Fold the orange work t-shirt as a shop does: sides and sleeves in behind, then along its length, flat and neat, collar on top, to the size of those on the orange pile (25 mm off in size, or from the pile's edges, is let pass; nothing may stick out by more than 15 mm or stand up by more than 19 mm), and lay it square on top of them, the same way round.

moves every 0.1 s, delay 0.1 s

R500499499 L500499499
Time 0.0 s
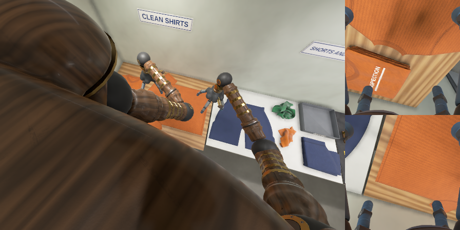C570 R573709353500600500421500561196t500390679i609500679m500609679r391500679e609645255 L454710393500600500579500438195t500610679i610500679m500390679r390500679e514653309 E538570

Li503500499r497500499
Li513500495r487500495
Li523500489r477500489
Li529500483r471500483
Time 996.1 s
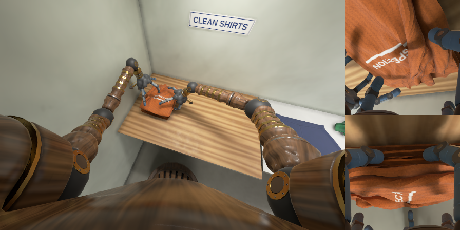C560 R500715408450585517419460457174t500445677i560500679m500639661r363500662e603619325 L452696421532594493408533520119t500569679i646500657m500431679r354500657e403638324 E505560

L499511495
L499512495
L499512495
L499512496
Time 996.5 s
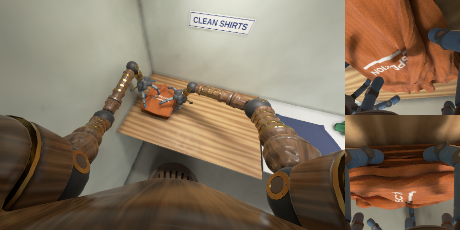C560 R500715408450585516419460457174t500445677i560500679m500639661r363500662e603619325 L452702419532594493408533520119t500569679i646500657m500431679r354500657e403640323 E505560

L499511496
L499510496
L499508496
L499506497
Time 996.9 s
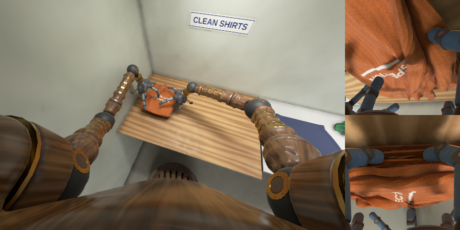C560 R500715408450585516419460457174t500445677i560500679m500639661r363500662e603619325 L451707418532594493408533520119t500569679i646500657m500431679r354500657e404642321 E505560

hold
hold
hold
L502499498
L503499498
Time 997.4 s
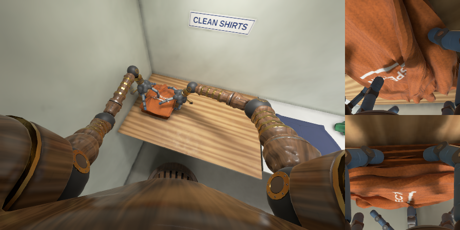C560 R500715408450585517419460457174t500445677i560500679m500639661r363500662e603619325 L451708418532595493408533520119t500569679i646500657m500431679r354500657e404642320 E505560

L504499498
L505499498
L506499497
L507500497t500499501
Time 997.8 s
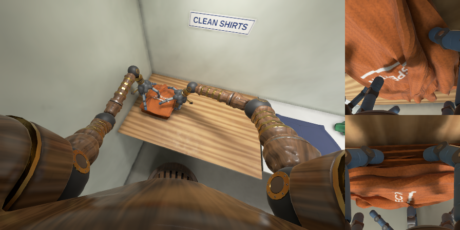C560 R500715408450585517419460457174t500445677i560500679m500639661r363500662e603619325 L452708418532595493408532520121t500571679i646500657m500431679r354500657e405643320 E505560

L507500497
L508500496
L509501496t500495500
L508501497t500494500
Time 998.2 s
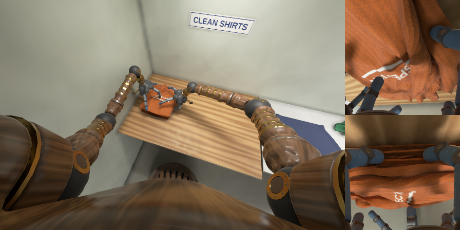C560 R500715408450585517419460457174t500445677i560500679m500639661r363500662e603619325 L454707417531595494407531520123t500573679i646500657m500431679r354500657e405643320 E505560

L507501497t500495500e501496505
L506501497
L505501497
hold
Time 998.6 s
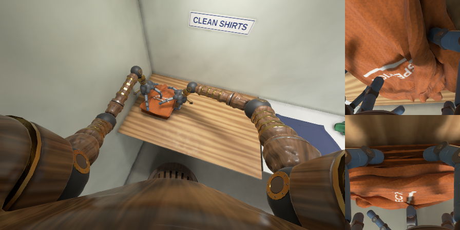C560 R499715408450585516419460457174t500445677i560500679m500639661r363500662e603619325 L457708416531595494407532520119t500569679i646500657m500431679r354500657e405643320 E505560

L503500498
hold
hold
hold
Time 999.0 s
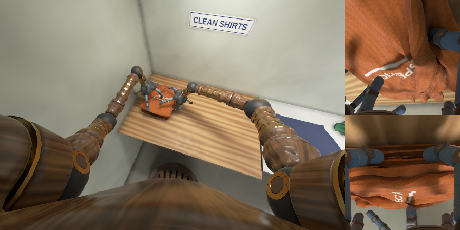C560 R499715408450585516419460457174t500445677i560500679m500639661r363500662e603619325 L457708416531595493407532520118t500569679i646500657m500431679r354500657e406643320 E505560

L500495498t500499499
L499489498
L498484498t500500499
L498481497t500502500
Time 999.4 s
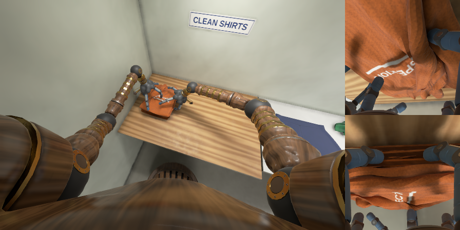C560 R499715408450585516419460457174t500445677i560500679m500639661r363500662e603619325 L457705416532595493408532520118t500568678i646500657m500431679r354500657e405643320 E505560

L498482497
L498485498
L497491496
L494496493
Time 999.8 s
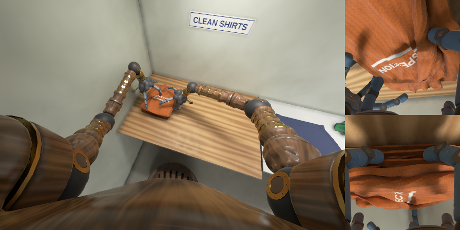C560 R500715408450585517419460457174t500445677i560500679m500639661r363500662e603619325 L456698415532595494408533520119t500569678i646500657m500431679r354500657e404643320 E505560

L491499489
L488498487
L488497487
L488498487
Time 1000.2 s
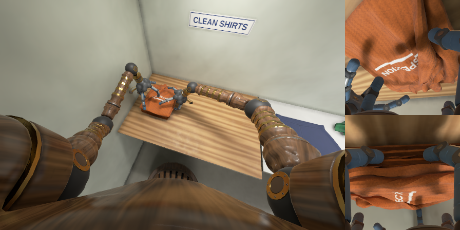C560 R499715408450585516419460457174t500445677i560500679m500639661r363500662e603619325 L451697411532595494408533520119t500569678i646500657m500431679r354500657e401645316 E505560

L490498489
L493498492
L497499495
hold
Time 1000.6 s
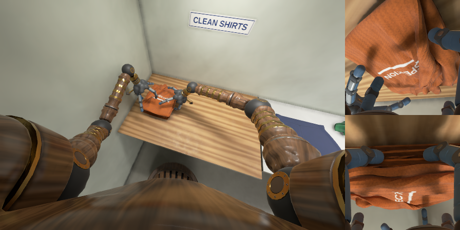C560 R500715408450585517419460457174t500445677i560500679m500639661r363500662e603619325 L447697407532594494408533520119t500569678i646500657m500431679r354500657e399647312 E505560

hold
L499502497
L498507496
L498511495
L497513494
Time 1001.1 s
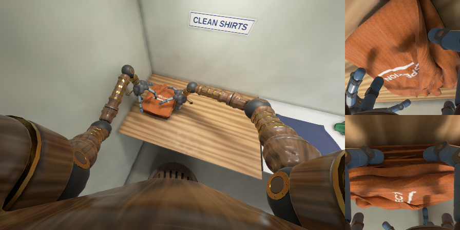C560 R499715408450585516419460457174t500445677i560500679m500639661r363500662e603619325 L447699407532594493408533520119t500569678i646500657m500431679r354500657e399648310 E505560

L497515493
L497514493
L497511494
L498509495
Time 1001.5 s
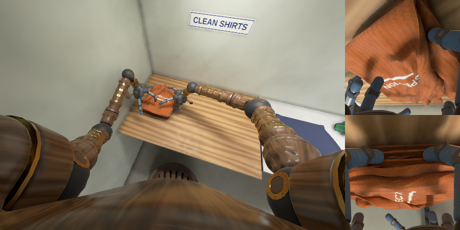C560 R500715408450585516419460457174t500445677i560500679m500639661r363500662e603619325 L445705404532594493408533520119t500569678i646500657m500431679r354500657e400651307 E505560

L501505496
L503501498
L504499498
L505499498
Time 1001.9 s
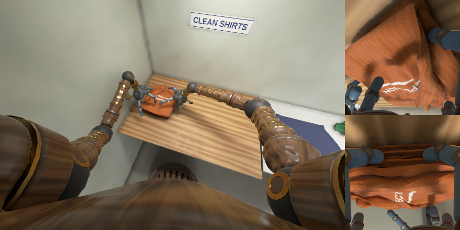C560 R500715408450585517419460457174t500445677i560500679m500639661r363500662e603619325 L445708403532594493408533520119t500570678i646500657m500431679r354500657e401652306 E505560

L506499497
L506498497
L506498497
L506499498
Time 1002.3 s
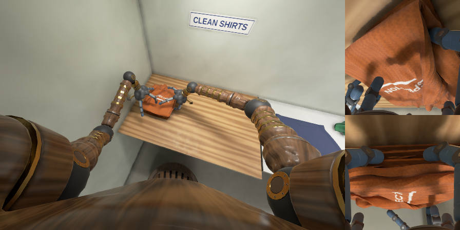C560 R500715408450585516419460457174t500445677i560500679m500639661r363500662e603619325 L447708403532595493408533520120t500570678i646500657m500431679r354500657e401652305 E505560

L505499498t500500501
L503499498
hold
Lt500499500
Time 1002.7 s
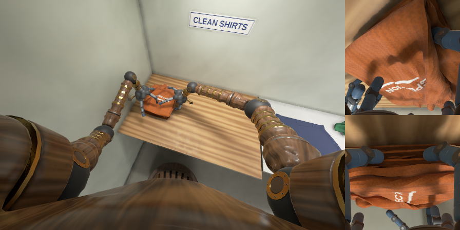C560 R500715408450585516419460457174t500445677i560500679m500639661r363500662e603619325 L449708402532595493408532520121t500571679i646500657m500431679r354500657e402653305 E505560

hold
Lt500498500
L501498499500500500500
R505499497 L501493499
R510498496 L500487499e495494506
R512497495 L499483499
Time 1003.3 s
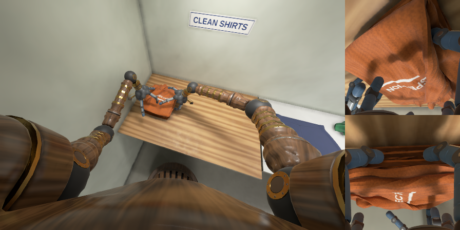C560 R501715407450585517419460457174t500445677i560500679m500639661r363500662e604619324 L449706402532595493408532520119t500569679i646500657m500431679r354500657e402652306 E505560

R511497495 L499482499t500500499
R511498495e506498498 L500483499
R510498496 L500485499t500501500
R506498497 L500490499
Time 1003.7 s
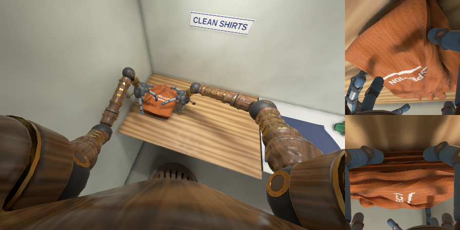C560 R506714406450585517419460457174t500445677i560500679m500639661r363500662e608619323 L448699402532595493407532520119t500569678i646500657m500431679r354500657e400651307 E505560

hold
hold
hold
R503497498500499499500 L502499502500501500500
R507494498 L503498506500502500500
